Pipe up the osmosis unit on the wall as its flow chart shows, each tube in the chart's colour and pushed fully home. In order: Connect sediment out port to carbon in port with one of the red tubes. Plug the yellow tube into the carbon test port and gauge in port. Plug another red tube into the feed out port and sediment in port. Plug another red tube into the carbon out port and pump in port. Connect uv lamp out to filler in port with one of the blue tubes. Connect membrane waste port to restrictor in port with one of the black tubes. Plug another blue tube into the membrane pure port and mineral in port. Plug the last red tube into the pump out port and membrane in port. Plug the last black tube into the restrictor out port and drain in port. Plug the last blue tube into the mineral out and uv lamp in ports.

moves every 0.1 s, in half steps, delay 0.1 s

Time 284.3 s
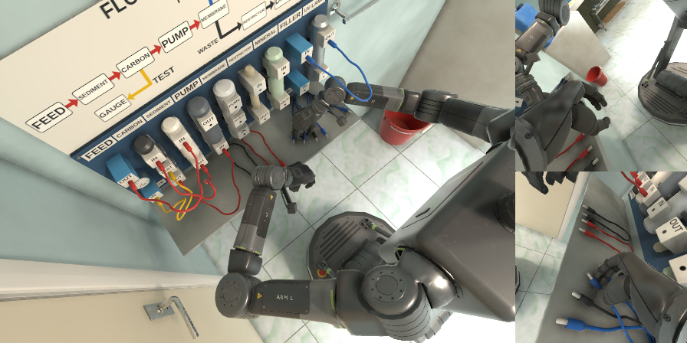C568 R516740380500600500406500467012t515533624i524563625m506556626r490540566l479540559e613694372 L509729324500600501411500455021t515471624i524435625m506435625r490460566l479461559e468676241

Rt501512497m499494497r500500497l500500497
R501492498t500510497r500500497
R503484499r500500497l501501498
R506474501r500500497l501501498
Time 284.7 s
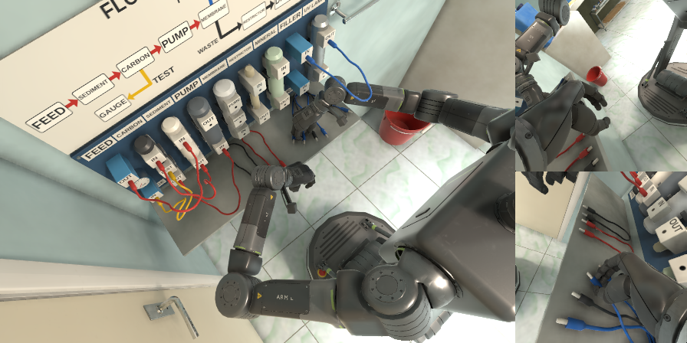C568 R516739380500600500406500467009t515536624i524563625m506557625r490540562l479540556e613693372 L509729324500600501411500455021t515471624i524435625m506435625r490460566l479461559e468676241

R514468504500496500500
R540470511500490500500r500500497l500500498
R567476518500484500500
R593486528499478497500t501509497r500501497l500500498
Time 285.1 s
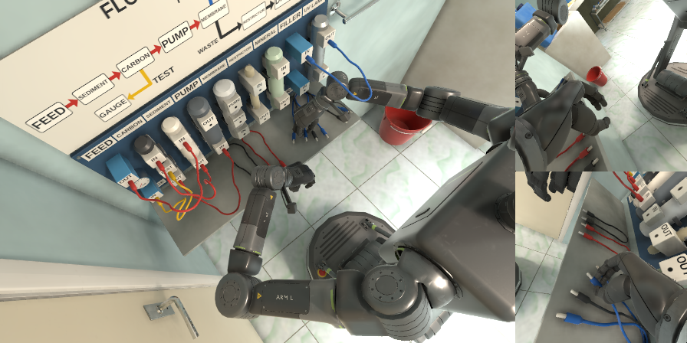C568 R518735381500600500406500465009t515536624i523563625m506557625r490540560l479541554e615692374 L509729324500600501411500455021t515471624i524435625m506435625r490460566l479461559e468676241

R604494530498474499500
R603500531500474500500
R590506526500478500500r499501499l500501499
R559514518500484500500
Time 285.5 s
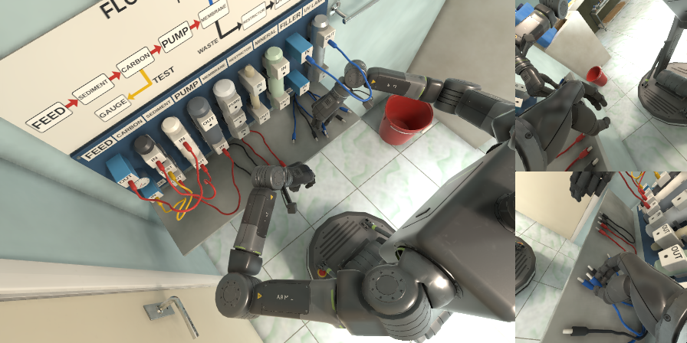C568 R536733386500600500413500451009t515535624i523562625m506557625r491541557l479541552e629690377 L509729324500600501411500455021t515471624i524435625m506435625r490460566l479461559e468676241

R532522508
R512524503
R503520499t500507498m500495498r500501499
R501512498t500502499i500499499m500498499r500501500
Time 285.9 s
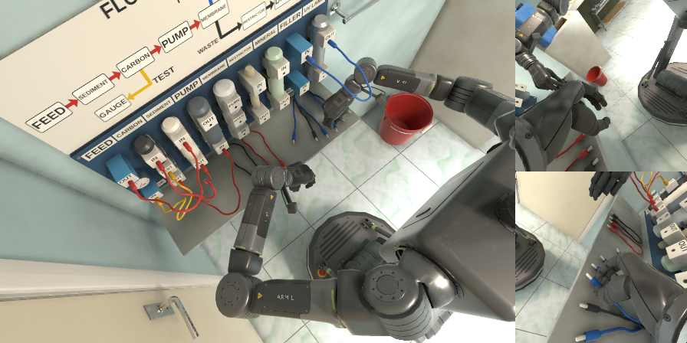C568 R545737389500600500417500445009t515536624i523562625m506557625r490542556l478542551e634690376 L509729324500600501411500455021t515471624i524435625m506435625r490460566l479461559e468676241

Rt500499500i500501500m500501500r500499500
R501500498t500499500i500502500r500499500
Rt500499500i500503501m500502500
Rt500496500i500504500m500506500r500499502l500499501
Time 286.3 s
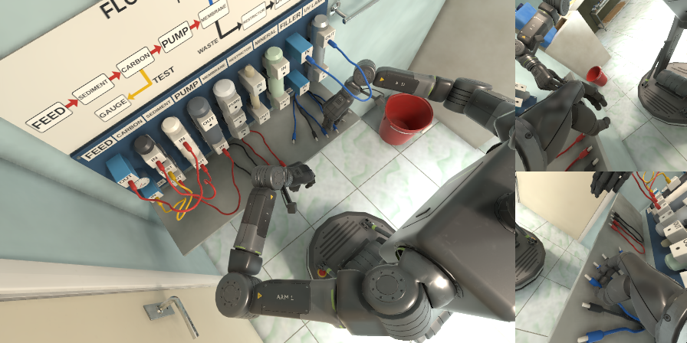C568 R545739389500600500417500445011t515534624i523563625m506558625r490541556l478542551e634690376 L509729324500600501411500455021t515471624i524435625m506435625r490460566l479461559e468676241

Rt500495500i500502500m500506500r500499504l501497503
Ri501500500l500498505
Ri500499500r500500506l500499503
Rl500500502
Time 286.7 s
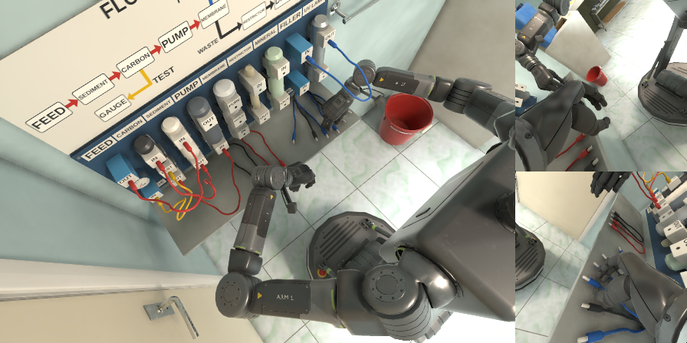C568 R544739389500600500417500445020t514529624i524565625m506564625r490540560l478539555e634690376 L509729324500600501411500455021t515471624i524435625m506435625r490460566l479461559e468676241

R501494498r500500504l501500502
R501484498
R502472501500498500500r500500502l500500502
R505466510500492500500l500500502
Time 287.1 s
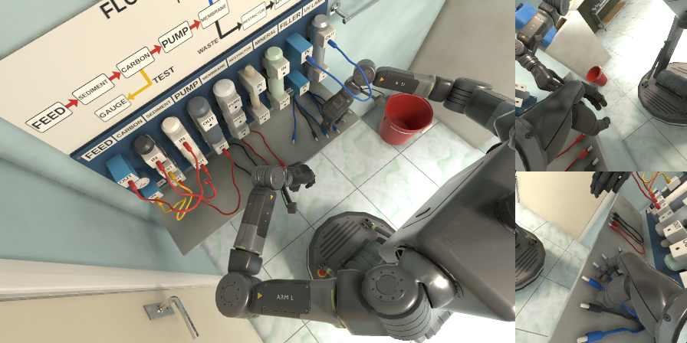C568 R544737389500600500417500445020t514529624i523565625m506564625r490540565l479539557e634689377 L509729324500600501411500455021t515471624i524435625m506435625r490460566l479461559e468676241

R508470521500484500500
R514480535500474500500
R516492543500468500500
R516498543500468500500
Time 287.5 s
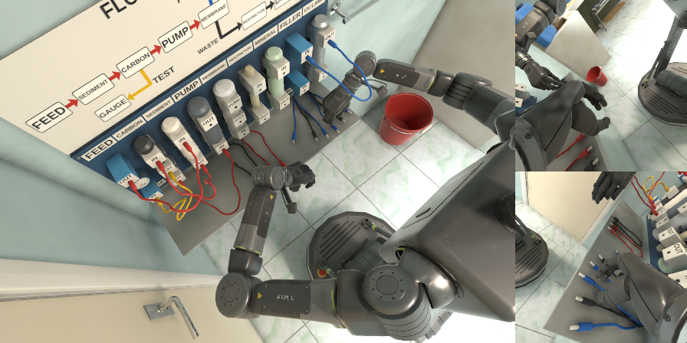C568 R546733393500600500424500435020t514529624i523565625m506564625r490540566l479539559e631686380 L509729324500600501411500455021t515471624i524435625m506435625r490460566l479461559e468676241

R514498535500476500500
R508496517500486500500
hold
hold
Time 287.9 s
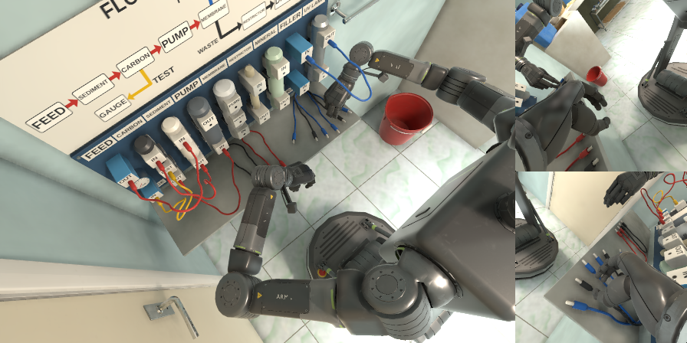C568 R548733399500600500434500425020t514529624i523565625m506564625r490540566l479539559e627684381 L509729324500600501411500455021t515471624i524435625m506435625r490460566l479461559e468676241

hold
hold
R506502499500504500500
R512506496500506500500
R518516494500510500500
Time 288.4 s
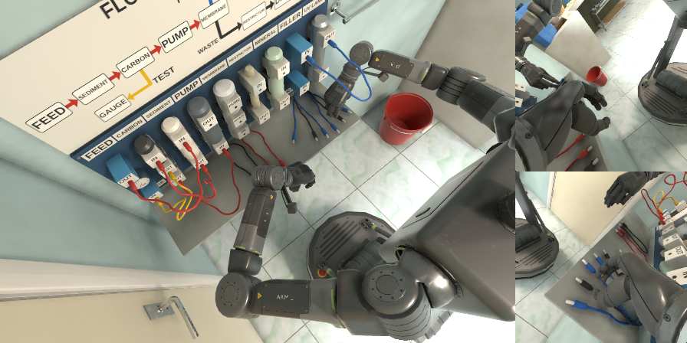C568 R549733399500600500433500426020t514529624i523565625m506564625r490540566l479539559e628684381 L509729324500600501411500455021t515471624i524435625m506435625r490460566l479461559e468676241

R516524493502512501500
R512530496
R507528497500504500500t501502500i500498500m500497500
R502518497t501504500i500496500m500495500
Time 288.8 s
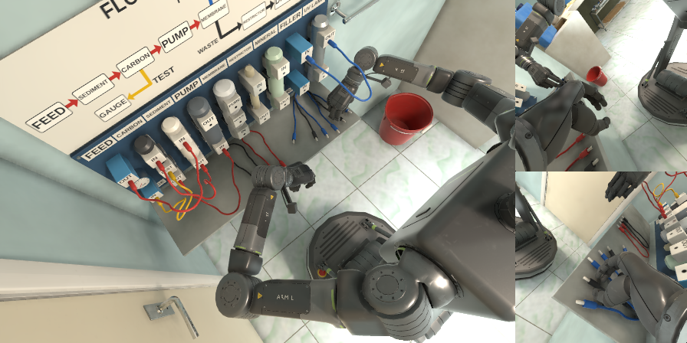C568 R551739398500600500429500430020t515529624i523564625m506564625r490540566l479539559e632686379 L509729324500600501411500455021t515471624i524435625m506435625r490460566l479461559e468676241

hold
Rt500503500i500496500m500495500
Rt500503500i500496500m500495500
Rt500503500i500496500m501500500
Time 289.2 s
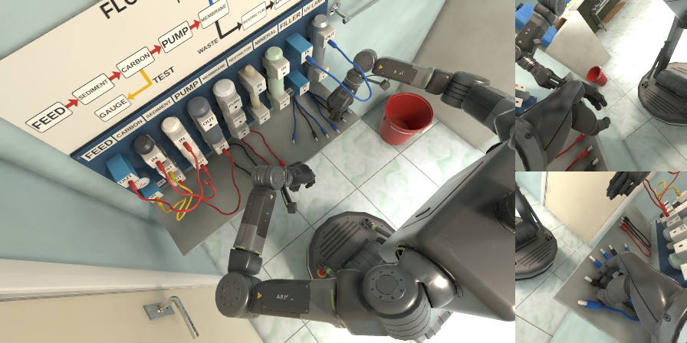C568 R551740398500600500429500430011t515533624i524559625m506558626r490540566l479539559e631687379 L509729324500600501411500455021t515471624i524435625m506435625r490460566l479461559e468676241

Rt500499500i500496500
Rt500502500i500499500m500497499
Rt500507498i499498499m499494498r500500499l500500499
Rt501512496i499497498m499493497r500500497l501500497
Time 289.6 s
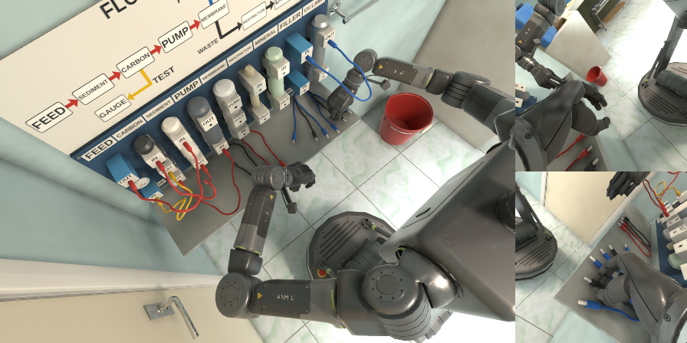C568 R551740398500600500429500430010t515533625i524558625m506557625r490540566l479539559e631687379 L509729324500600501411500455021t515471624i524435625m506435625r490460566l479461559e468676241

Rt501512496i499496498
R505494496i499495499m500494498r500500497l501501497
R511490490i499495499r500500497l501501498
R526486474500502500500l500500498 L500498500
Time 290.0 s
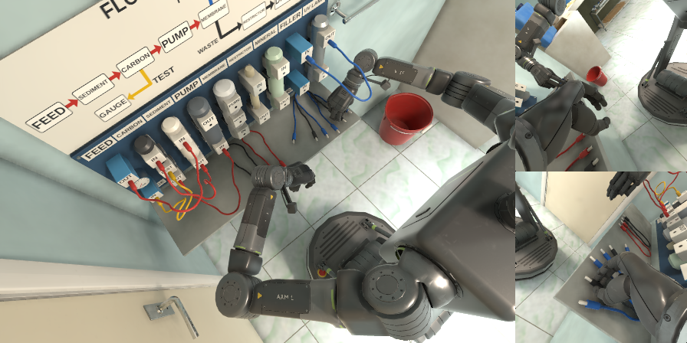C568 R552739398500600500429500430008t515534624i523558625m506557626r490540562l479540555e633686379 L509729324500600501411500455021t515471624i524435625m506435625r490460566l479461559e468676241

R542488455500504500500r500500497l500500498 L497500505499502502500
R559496440500506500500 L487502518499506502500
R563506438500506500500r500501497l500501498 L478504531500510500500
R556512445500504500500 L470506552500514500500
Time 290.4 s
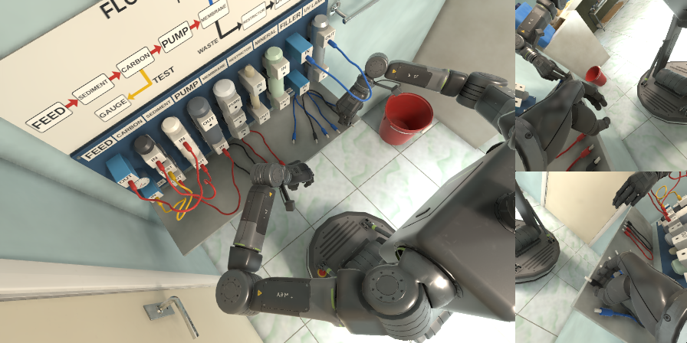C568 R560738390500600500427500432008t515534624i523558625m506557626r490540559l479540553e642687377 L508729326499600500410499457021t515471624i524435625m506435625r490460566l479461559e468676243

R542514460t500508498i500496499m500495498 L471508569500516500500
R522508476500502500500t500503499i500499499m500498499r500499501l500500501 L489508597499518502500
Rt500499500i500501500m500501500l500499501 L517510617499520502500
Rt500499500i500502500m500502500 L549508637500522500500
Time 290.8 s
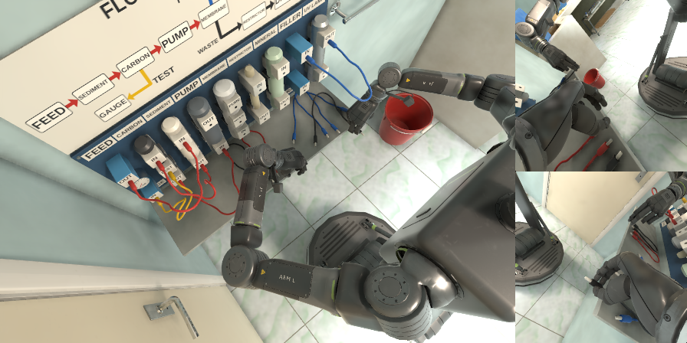C568 R566740383500600501425500433010t515533624i523558625m507557626r490540559l478540553e653686374 L505731344500600499405499469021t515471624i524435625m506435625r490460566l479461559e473678264

R502500501497500498500t500498500i500502500m500502500 L571508639500520500500
R499500502488500493500t500497500i500504500m500503500r500500501 L586506630502518501500
R495502504477500483500t500494500i500507500m500508500r500500502l500500502 L591504611502516501500
R490504508466500472500t500496500 L578500579502512501500
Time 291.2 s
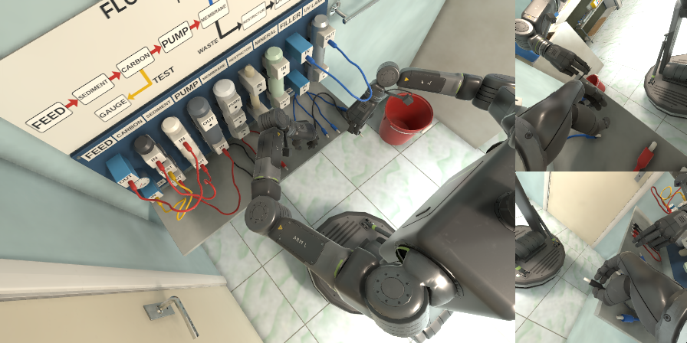C568 R567741384505600493425499434017t515530624i523563625m507562626r491540560l478540553e650687375 L520733369500600499402500481021t515471624i524435625m506435625r490460566l479461559e489676293

R487508509458500462500r500500502l500501504 L556498549502508501500
R486506508460500463500r500500502l500500503 L530498524
R488504504470500469500r500500502l500500503
R494500501483498482500r500500502
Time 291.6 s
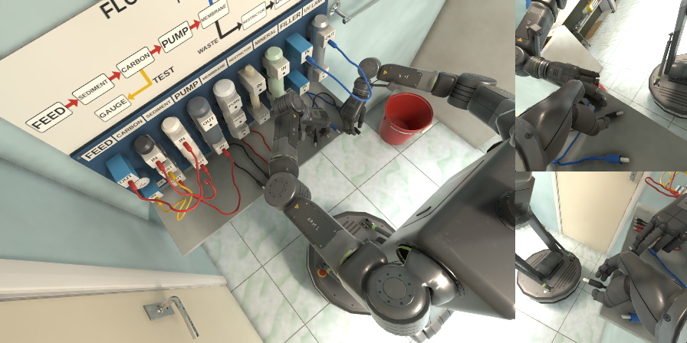C568 R565742385525592471425499434024t515528624i523566625m507567626r491540562l478540557e636688378 L527733376500600499401499485021t515471624i524435625m506435625r490460566l479461559e497674300

Rr500500502
Rr500500502l501500501
hold
R501498498r500500502
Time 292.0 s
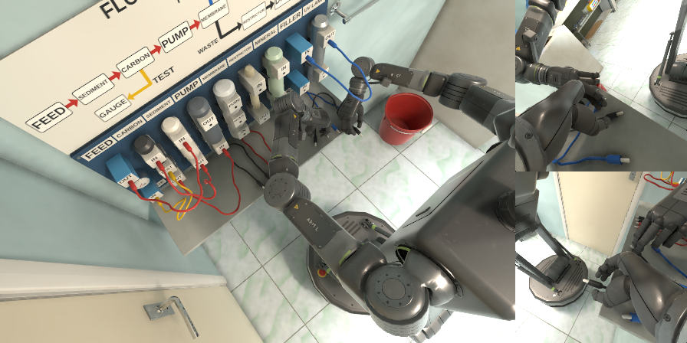C568 R565742385530589466426499433024t515527624i523566625m507567626r491540565l479540559e630687379 L527733376499600500401499485021t515471624i524435625m506435625r490460566l479461559e497674300

Rl500499501
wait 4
R498498496 L499498494
hold
hold
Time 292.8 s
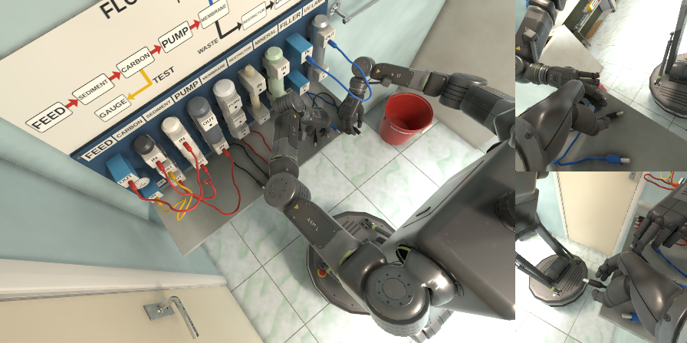C568 R565743385530589466426499433024t515527624i523566625m507567626r491540566l479539560e630687379 L527733376500600500401500485021t515471624i524435625m506435625r490460566l479461559e497674300

R499496497
hold
hold
R501498498505504503500 L497502498500498500500
R503498499510506506500t500502500i500497500m500496499 L494508499501496498500
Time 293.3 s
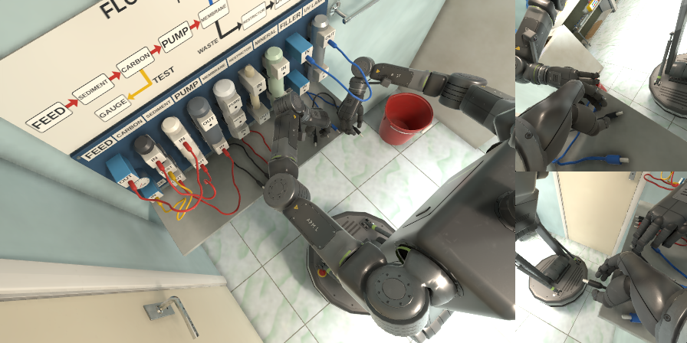C568 R565742385529590467425500434024t515527624i523566625m507567626r491540566l479539560e630687379 L527733376500600500401500484021t515471624i524435625m506435625r490460566l479461559e497674300

R503498499508506505500t500504500i500495500m500494499 L490518496501494498500
Rt500504500i500495500m500494500 L492526497500492500500
Rt500504500i500495500m500495500 L492528497
Rt500504500i500495500m500495500 L497524498t500498500i500503500m500502500
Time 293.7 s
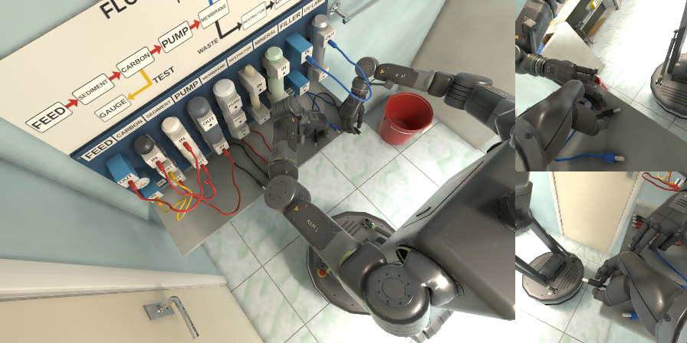C568 R565743385526592470424500436014t515532624i523561625m507560625r491540566l479539560e633687378 L525738376500600499402500480021t515471624i524435625m506435625r490460566l479461559e498676300

Rt500504500i500495500m500495500 L499512497t500496500i500505500m500504500
Rt500502500i500494500m500495500 Li500505500
Ri500499499m500499499 Lt500497500i500505500m500504500
Rt500506498i500498499m499498498r500501499l500500499 Lt500497500i500505500m500504500
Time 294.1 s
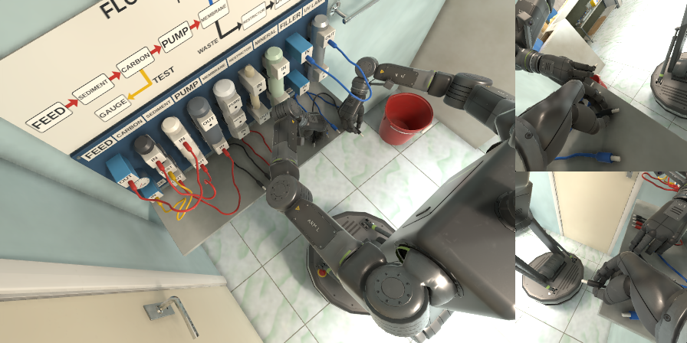C568 R565743385526592469424500436009t515532625i524557626m507556626r491540566l479539560e633687378 L525740376500600499402500480013t515468624i524440625m506438625r490460566l479461559e498677300

Rt501511496i499497498m499496497r500500497l501500497 L499498497t500497500i500505500m500502500
Rt501512496i499495498m499495498 Lt500501500i500505500m500499500
Rm500495498r500500497l501501497 Lt500498499i500501499m500501499
Ri499494498r500500497l501500497 Lt500493498i499503498m500504498r500500499l500500499
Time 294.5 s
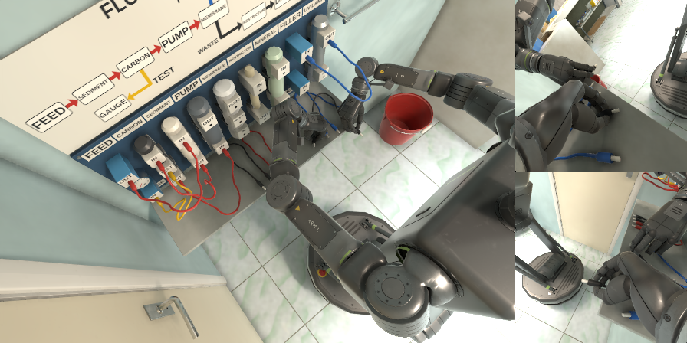C568 R565743385526592470424500436007t515535624i524557625m506557625r491540564l479539557e633687378 L525740376500600499402500480011t515468624i524444626m506439625r490460566l479461559e498677300

R499498497l500500498 Lt501490497r500500497l500500497
Rr499500497l500500498 Lt501493498m500503499l501500497
L503494492t501492498i499503499m500503499r500500497
Rr500500497l500501498 L506490487500496500500i499504499m500504499r500500497l501499498
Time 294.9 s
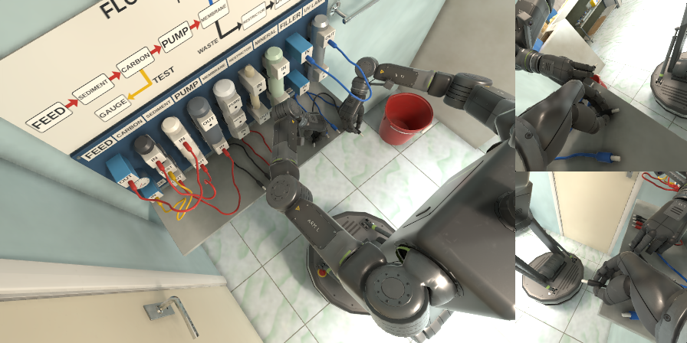C568 R565743385526592469424500436007t515534624i524557625m506557625r490540560l479539554e633687378 L525740376500600499402500480009t515466624i524444625m506441625r490460563l479461557e498677300

L516486470502488501500l501499498
L525488452502478501500r500500497l500500498
Rr500501499l500501498 L536496435500472500500r500499497l500500498
L539506430501468498500t501492498l500500498
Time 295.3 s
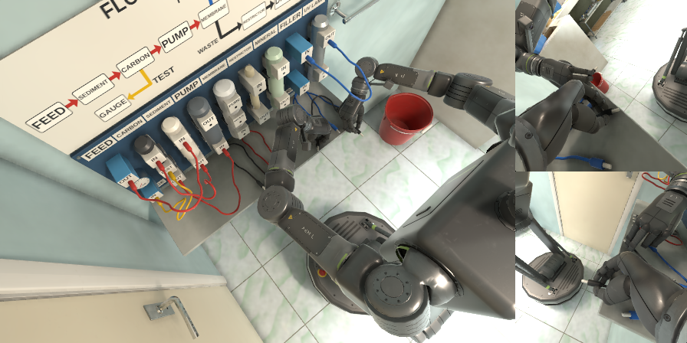C568 R565743385526592469424500436007t515534624i524557625m506557625r491540558l479540552e633687378 L530738369499600500405499468008t515466624i523444625m506441625r490460560l479460554e490680289

L535510440501474498500i499505498m500504498r500499498l500499498
Rr499501499l500501499 L527512453501480498500t501493498i499504499m500503499
L515506476t500498500i500501500m500501500r500500501l500500501
Lt500501500i500499500m500499500
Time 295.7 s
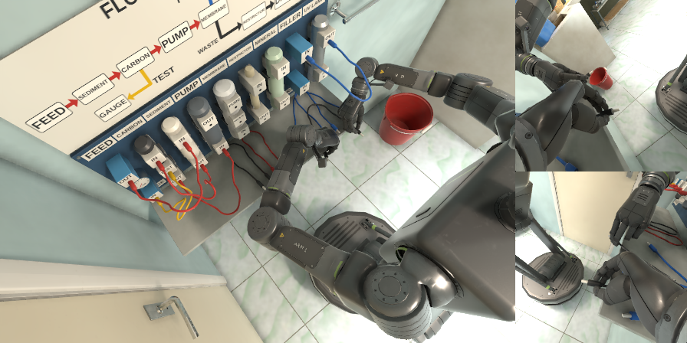C568 R565743385526592469424500436007t515534624i524557625m506557625r490541557l478542551e633687378 L535740360500600500410500455009t515466624i523443626m506441625r490459558l478460552e485684280

Rm500494497r500502499 Lt500501500i500499500m500499500
Lt500502500i500498500m500498500
L500498496t500503500i500496500m500497500
Lt500505500i500491500m500494500r500500502l500500502
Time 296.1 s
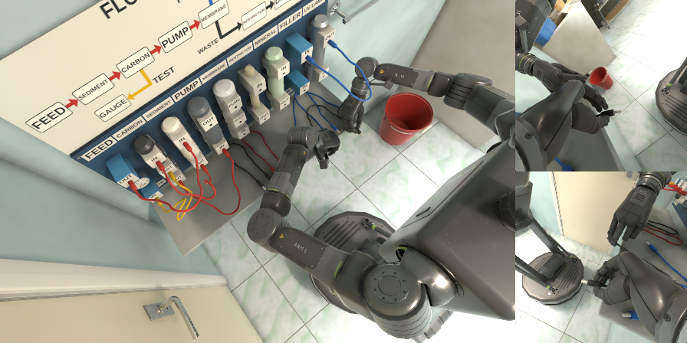C568 R565743385526592469424500435007t515534624i524557625m507557625r490543556l478542550e633687378 L535740360500600500410500455013t515468624i523441626m506439625r490460559l478460554e485684280

L499498497500498500500r500502503l500500503
Li500495500r500502503l500500503
Lr500500502
Lr500500502l500500502
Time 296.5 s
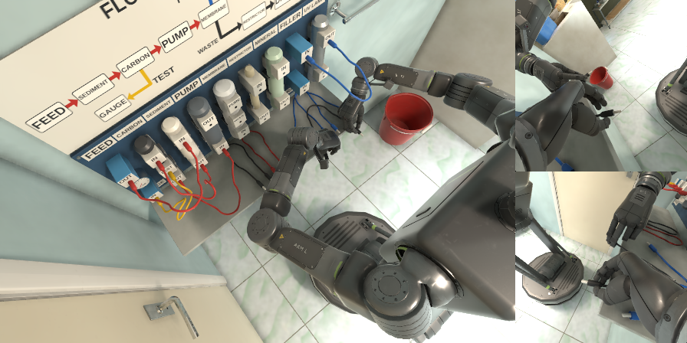C568 R565743385526592469424500435007t515534624i524557625m507557625r490543556l478542550e633687378 L535741360500600500411500455023t515472624i523434626m506434625r490461563l478460558e485684280

hold
L499498497498500499500r500500502
L497500501488500493500r500499502l501501502
L495502504476500485500
L494506510460500477500
L492508514450500474500
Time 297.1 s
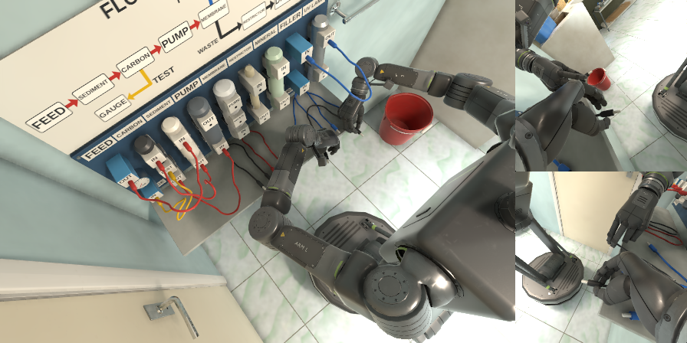C568 R565743385526592470424500435007t515534624i524557625m507557625r490543556l478542550e633687378 L535741360506599490411501455023t515472624i523434626m506434625r490460566l479461560e488684285

Rt502510497 L494506513451500476500
L496504510461502483500
L498500503478502491500
hold
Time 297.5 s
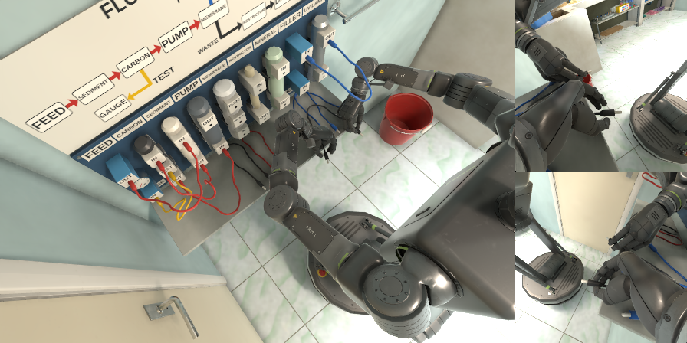C568 R565743385526592469424500435007t516534624i524557625m507557625r490543556l478542550e633687378 L534742362520590462411500455023t515472624i523434626m506434625r490460566l479461560e500681298

hold
hold
hold
hold
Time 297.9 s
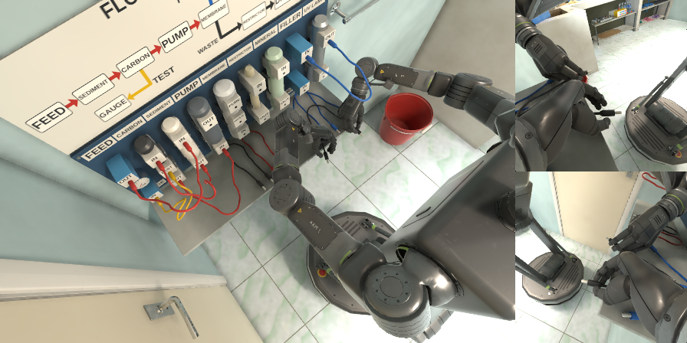C568 R565743385526592470424500435007t516534624i524557625m507557625r490543556l478542550e633687378 L534742361520589460411500455023t515472624i523434626m506434625r490460566l479461560e500681298

L501500498502512501500
L500500496503524502500e520478529
L500498496506532501500
L500498496506530501500e526470533
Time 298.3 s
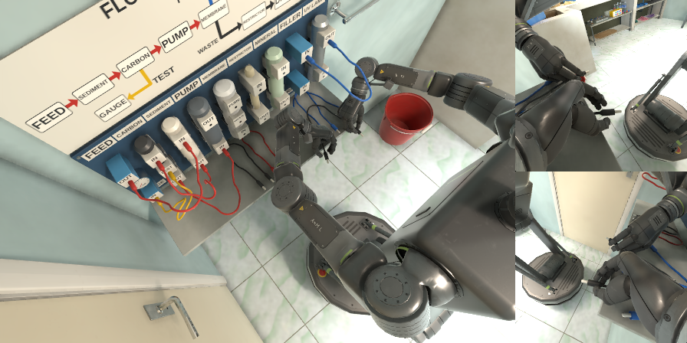C568 R565743385526592469424500435007t516534624i524557625m507557625r490543556l478542550e633688378 L534743361516590460407500464023t515472624i523434626m506434625r490460566l479461560e503678302

L500498496504520500500
hold
hold
Lt500498500i500503500m500503500
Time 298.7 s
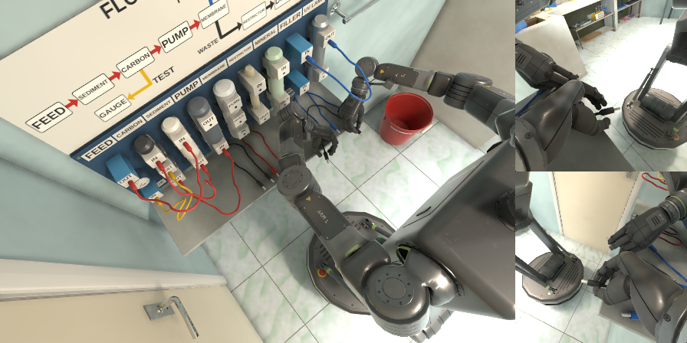C568 R565743385526592469424500436007t516534624i524557625m507557625r490543556l478542550e633687378 L534743361511591460403500475023t515472624i523434626m506434625r490460566l479461560e505676305

Lt500496500i500505500m500505500
Lt500496500i500506500m500505500
Lt500496500i500506500m500505500
Lt500496500i500506500m500505500
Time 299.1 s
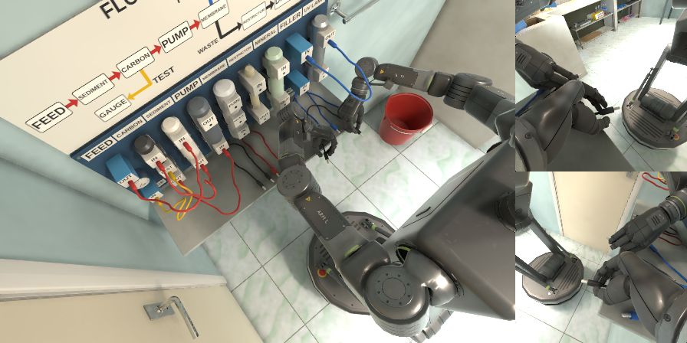C568 R565743385526592470424500435007t516534624i524557625m507557625r490543556l478542550e633687378 L534743361511591460403500475016t515469624i523438626m506438625r490460566l479461560e505676305

Lt500496500i500506500m500505500
Lt500501500i500506500m500505500
Lt500497499i500502499m500501499
Lt501492497i499503498m500502498r500499499l500500498
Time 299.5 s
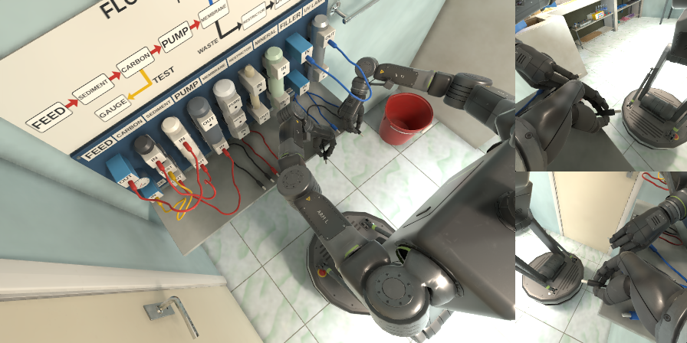C568 R565743385526592469424500435007t516534624i524557625m507557625r490543556l478542550e633687378 L534743361511591460403500475009t515468625i524444626m507443626r490460566l479461560e505676305

Lt501486496i499503498m499503498r500500497
Li499505498m499504498l501500497
Lt501489497i499506498m499505498r500500497
Lr500500497l501499497
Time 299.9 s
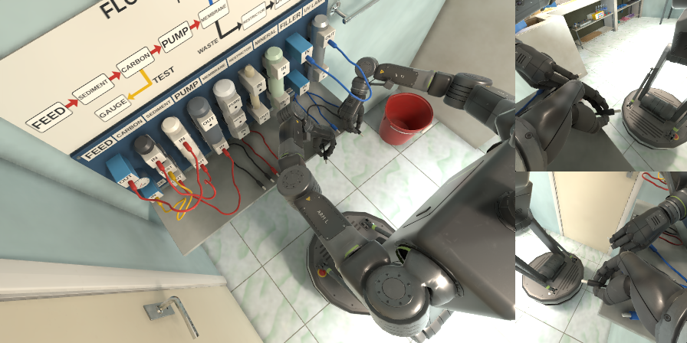C568 R565743385526592469424500435007t516534624i524557625m507557625r490543556l478542550e633687378 L534743361511591460403500475007t515465624i524443626m506442625r490460563l479461558e505676305

Lr500500497
Lr500500497l500500498
Lr500500497l500500498
hold
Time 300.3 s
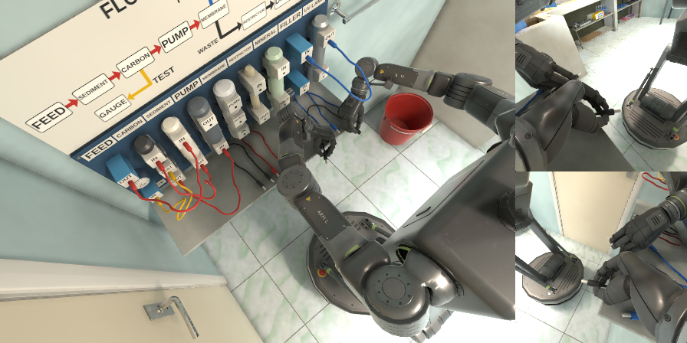C568 R565743385526592469424500435007t516534624i524557625m507557625r490543556l478542550e633687378 L534743361511591460403500475007t515465624i524443626m506443625r491460558l479460553e505676305

Lr500499498l500499498
R501496494t503515495i498492497m499493497 L503496495t502486496i498508497m500507497
R506492490t503516495i498491497m499492497 L505494492t502485495i498509497
R512488481e520506494 L511490483t502484494i498510496m500508496r499499499l500499499
R519482474502500501500 L517484473502502501500
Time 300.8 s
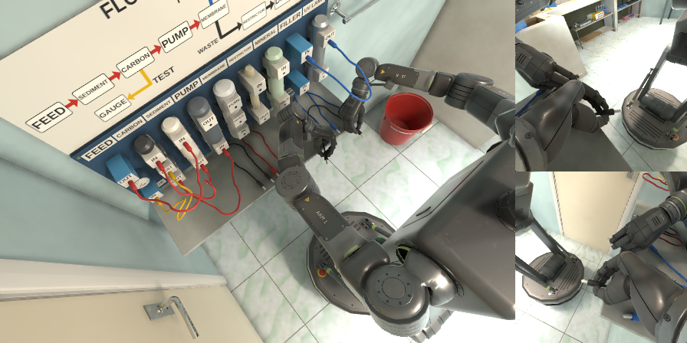C568 R566742384526592470424500435007t516535624i524557625m507556625r490543556l478542550e635688378 L535742360511591460403500475007t515465624i524444626m506443625r490459557l479459552e503676303

R519474462504496505500 L517474461506504501500
R516464451510490511500 L514464452518510502500i498509497r500498499
R509452440519480519500 L504454444531520503500
R500440432527470529500 L493444439545530507500
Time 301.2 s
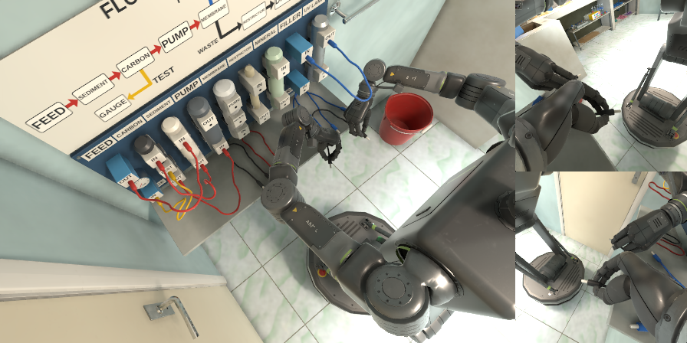C568 R569737377523594475426500432007t516535624i524557625m506556625r490543556l478542550e642688377 L537738354508594466402501479006t515465624i524444625m506443625r490458556l478458551e494677297

R486430428536458537500 L480436438559542511500
R475424427545448542500 L465434438569550515500
R461422431551438543500 L451434443574560521500
R450420433558430543500 L437434449578568530500
